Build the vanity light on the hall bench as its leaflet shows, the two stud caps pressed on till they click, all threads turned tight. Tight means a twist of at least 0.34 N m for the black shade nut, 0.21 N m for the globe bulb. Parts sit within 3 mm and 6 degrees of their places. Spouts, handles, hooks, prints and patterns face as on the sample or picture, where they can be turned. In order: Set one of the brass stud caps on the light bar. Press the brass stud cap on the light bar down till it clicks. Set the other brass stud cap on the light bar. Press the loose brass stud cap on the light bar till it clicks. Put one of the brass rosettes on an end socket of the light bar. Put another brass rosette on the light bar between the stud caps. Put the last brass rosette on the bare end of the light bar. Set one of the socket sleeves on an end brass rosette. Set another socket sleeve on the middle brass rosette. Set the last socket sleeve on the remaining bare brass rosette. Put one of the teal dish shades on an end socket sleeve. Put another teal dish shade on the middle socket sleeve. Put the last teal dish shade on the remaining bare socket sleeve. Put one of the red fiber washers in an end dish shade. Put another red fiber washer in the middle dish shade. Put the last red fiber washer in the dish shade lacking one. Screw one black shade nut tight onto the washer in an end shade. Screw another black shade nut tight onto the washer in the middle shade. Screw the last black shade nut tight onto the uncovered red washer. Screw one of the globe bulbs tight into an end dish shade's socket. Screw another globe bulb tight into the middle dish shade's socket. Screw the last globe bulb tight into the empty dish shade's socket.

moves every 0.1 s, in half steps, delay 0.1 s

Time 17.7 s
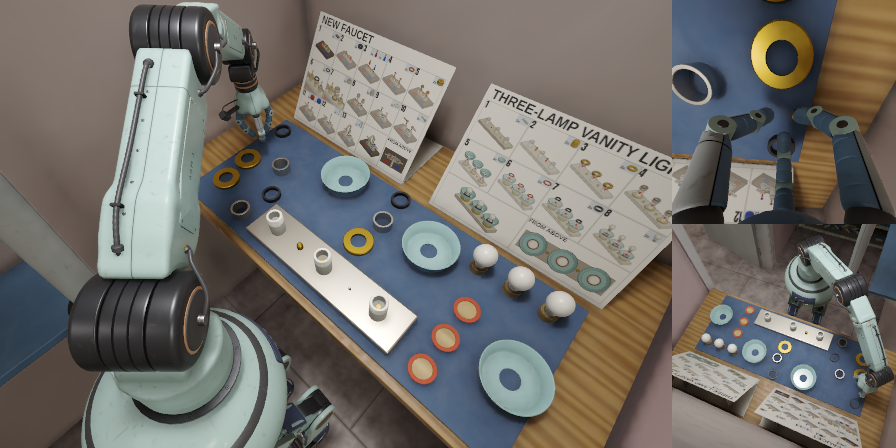C556 R438671452500600499467501595027t500478647i518511646m481511647e440570374

R495516516
R500504504502504500500
hold
R500500500
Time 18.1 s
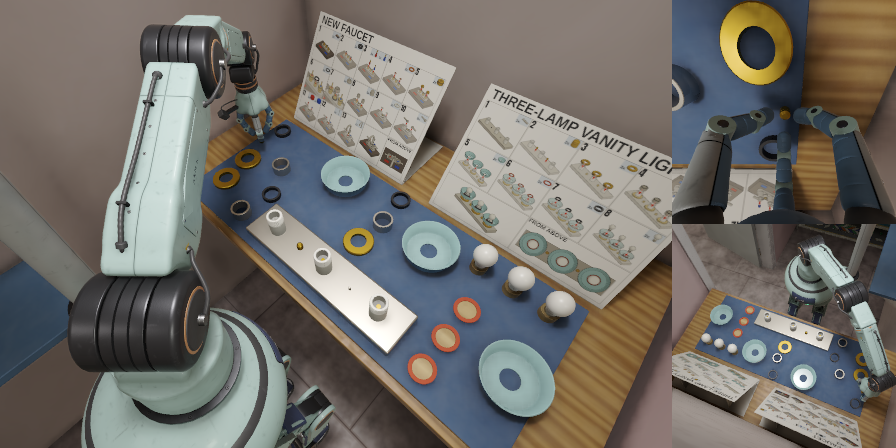C556 R437673454500600500473500596027t500478647i518511646m481511647e440573375

hold
hold
R500518500
R498534500500498500500
R498530502
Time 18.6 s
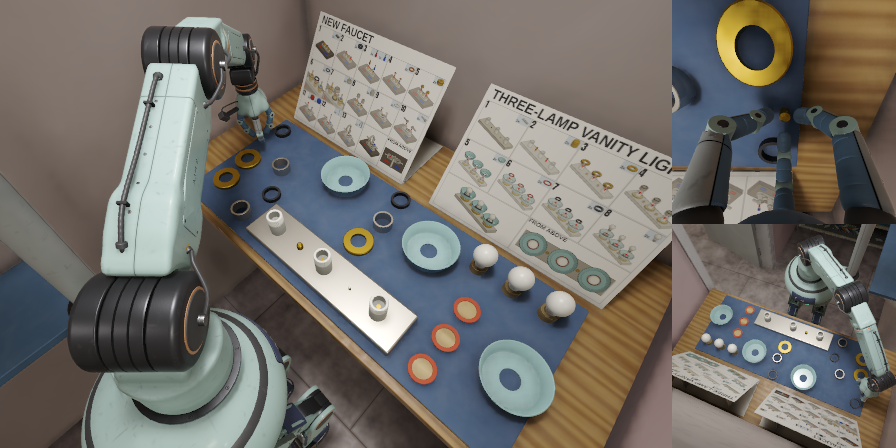C556 R437677454500600500472500596027t500478647i518511646m481511647e440575376

R500514502
hold
hold
hold
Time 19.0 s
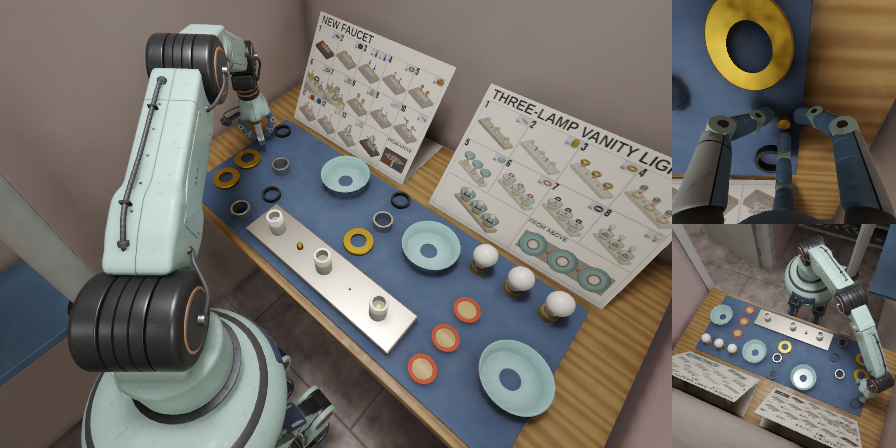C556 R437678454500600500472500596027t500478647i518511646m481511647e440577376

Rt500506500i496498500m505497500
R500502500
Rt500506500i496498500m505497500
Rt500505500i496497500m505497500
Ri496497500
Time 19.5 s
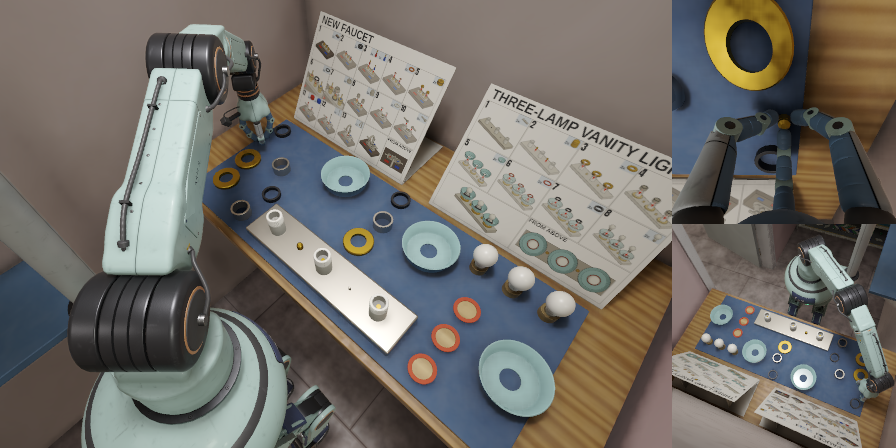C556 R437678454500600500472500596016t500485647i514508647m486508647e440577376

Rt500503499i497498499m505497498
Rt500506497i493496496m508495496
Rm507496496
Rt500506497
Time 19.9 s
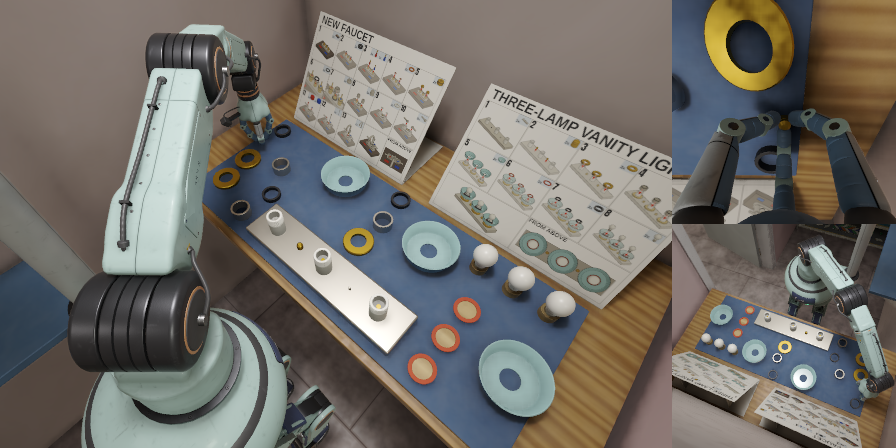C556 R437679454500600500472500596011t500487646i512507646m488507647e440577376

Ri494496497
R500498498t500507497i492495496m508495496
R502486494t500510495i488493493m513493493
R507470484t500511495i487492493m513492493
